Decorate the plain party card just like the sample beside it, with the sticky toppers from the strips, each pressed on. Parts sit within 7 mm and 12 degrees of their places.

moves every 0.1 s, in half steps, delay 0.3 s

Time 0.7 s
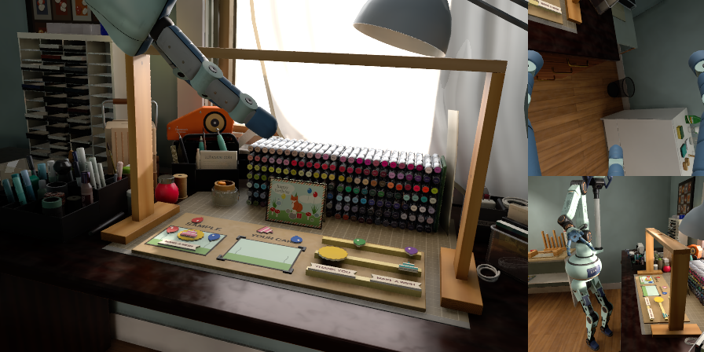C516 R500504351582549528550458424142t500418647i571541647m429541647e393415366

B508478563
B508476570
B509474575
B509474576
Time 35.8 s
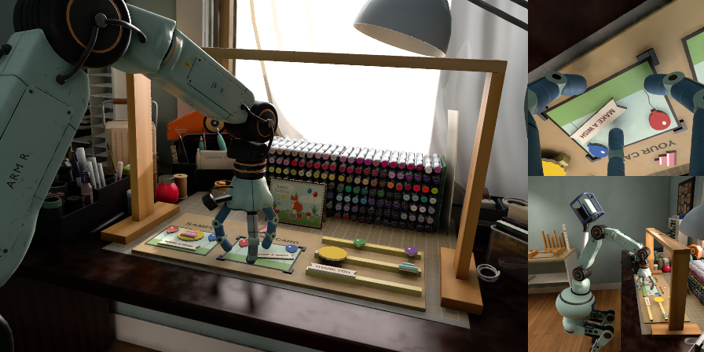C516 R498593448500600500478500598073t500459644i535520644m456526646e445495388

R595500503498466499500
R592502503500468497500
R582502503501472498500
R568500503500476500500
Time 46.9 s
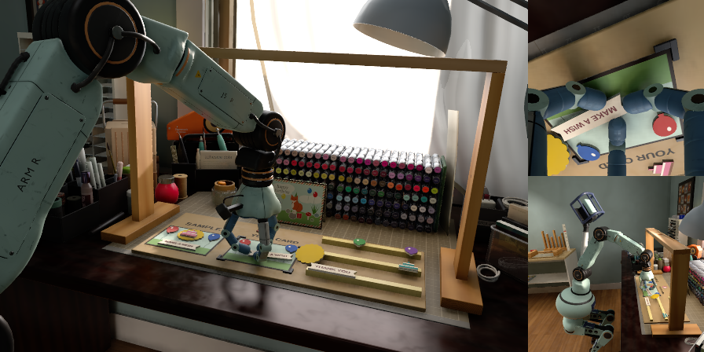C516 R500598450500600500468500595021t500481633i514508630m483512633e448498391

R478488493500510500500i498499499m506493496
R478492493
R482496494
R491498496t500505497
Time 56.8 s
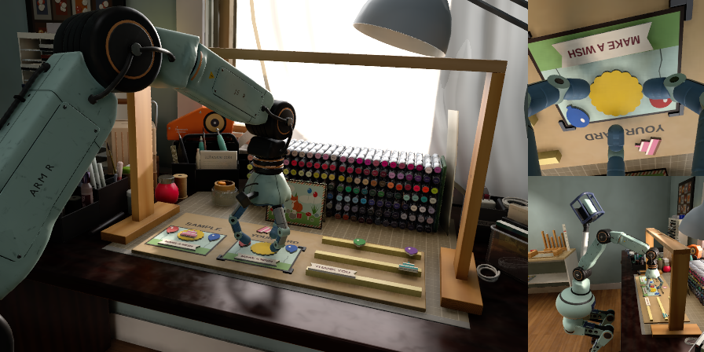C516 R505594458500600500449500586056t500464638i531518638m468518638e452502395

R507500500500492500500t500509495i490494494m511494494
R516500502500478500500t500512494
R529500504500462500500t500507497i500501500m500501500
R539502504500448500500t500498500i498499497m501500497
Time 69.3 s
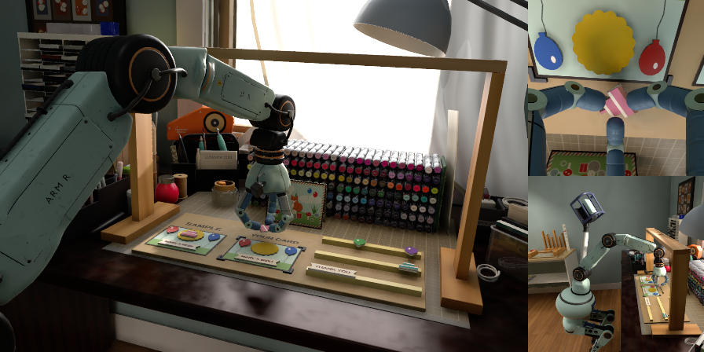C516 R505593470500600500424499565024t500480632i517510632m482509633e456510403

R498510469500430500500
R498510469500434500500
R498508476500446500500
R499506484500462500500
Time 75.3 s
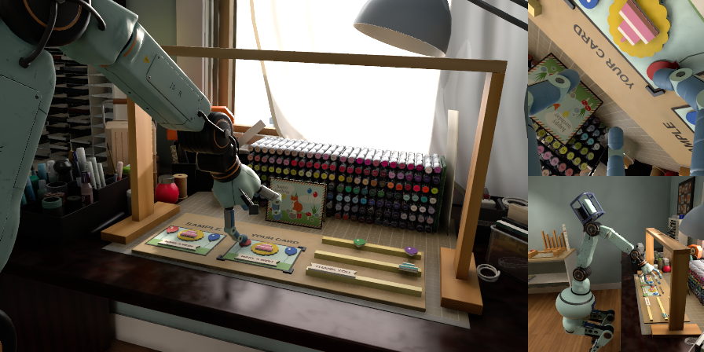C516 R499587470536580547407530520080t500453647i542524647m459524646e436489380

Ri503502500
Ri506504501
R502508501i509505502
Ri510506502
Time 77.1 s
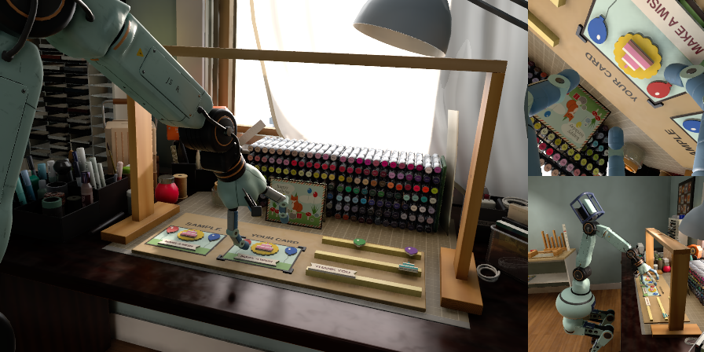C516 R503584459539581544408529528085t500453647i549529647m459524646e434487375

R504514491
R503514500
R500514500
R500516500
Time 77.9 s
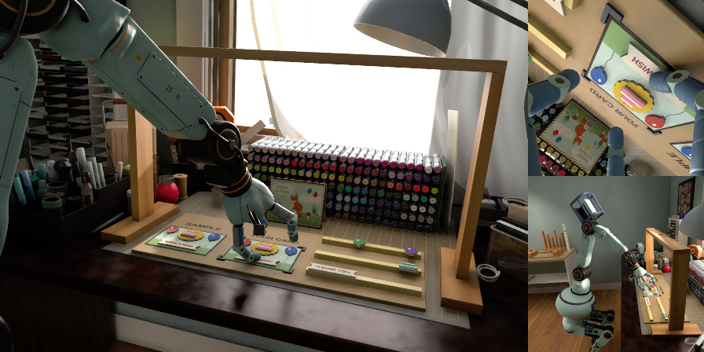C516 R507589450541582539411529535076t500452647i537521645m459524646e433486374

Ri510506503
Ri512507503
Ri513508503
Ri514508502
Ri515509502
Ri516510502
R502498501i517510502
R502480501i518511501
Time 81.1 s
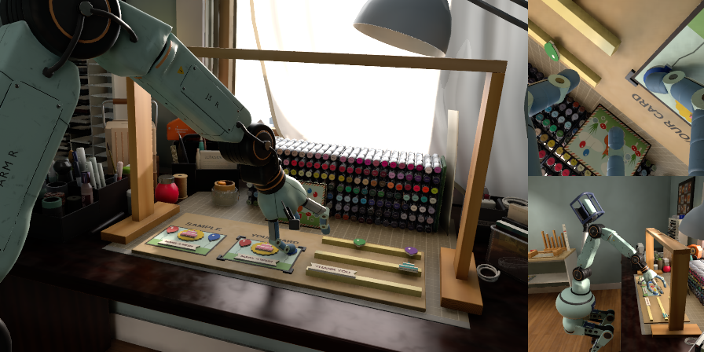C516 R524588461546579540413531539075t500452647i536520646m459524646e443493384

R482462474502502497500i497498500
R470448456504502495500i492494500
R461440439505504496500i491493500
R453442428505504496500i494496500
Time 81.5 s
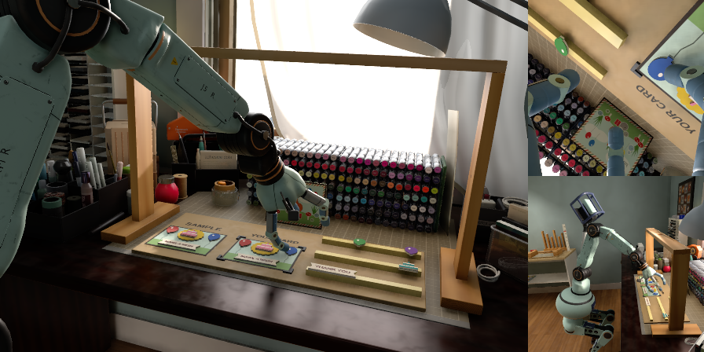C516 R523583459547579541413531539087t500452647i551531647m459524646e441491381

R451450424505504494500
R451456424505504494500
R459468437502504497500
R472480457501504498500
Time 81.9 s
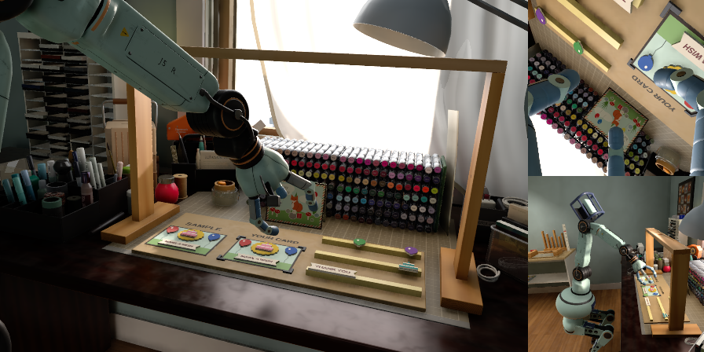C516 R515572447550575543415532542080t500453647i542524647m459524646e428484368

R485490477
R494496491498500499500
hold
hold
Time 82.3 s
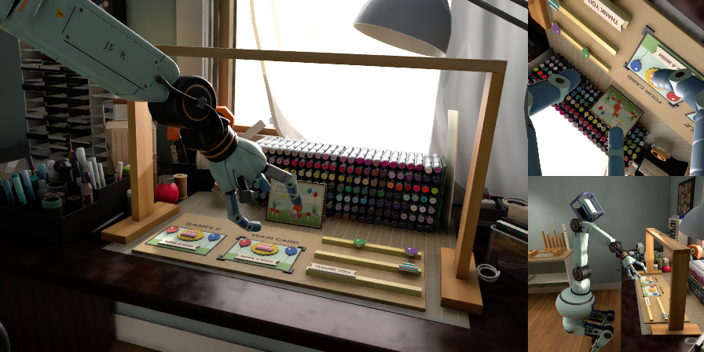C516 R506564433554572543418534546079t500453647i541524647m459524646e414482355

hold
hold
hold
hold
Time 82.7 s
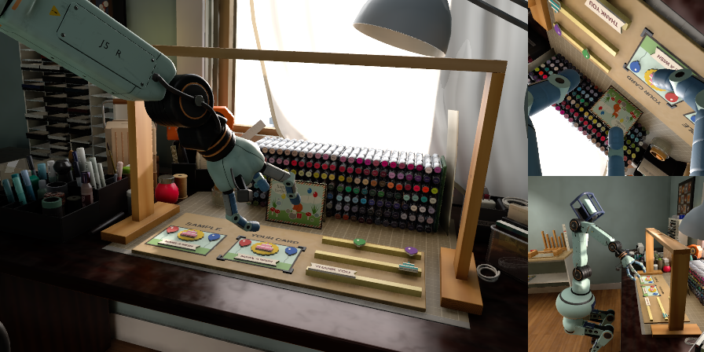C516 R506564433554572543418535545079t500453647i541524647m459524646e413482353

hold
hold
hold
hold
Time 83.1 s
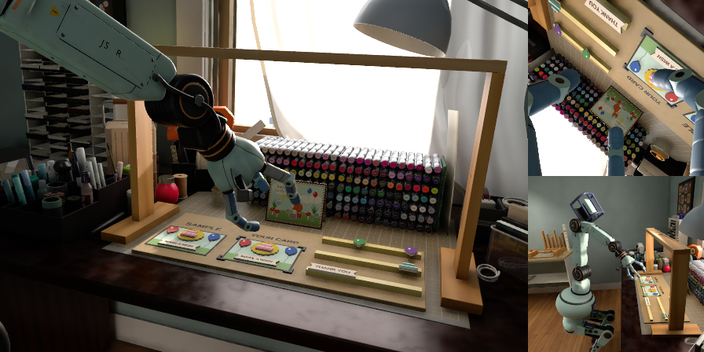C516 R506564433554572543418535545079t500453647i541524647m459524646e413482354

hold
hold
hold
hold
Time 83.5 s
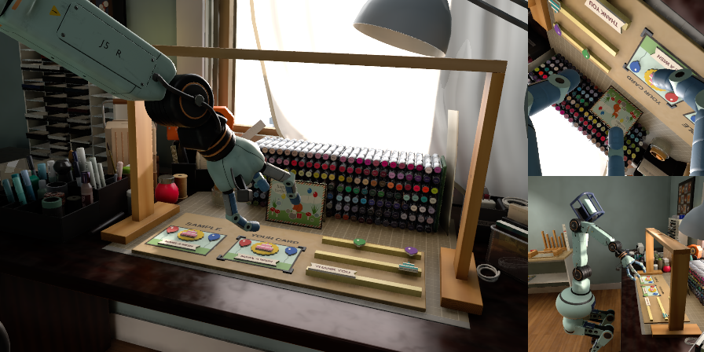C516 R506564433554572543418535545079t500453647i541524647m459524646e413482354

done
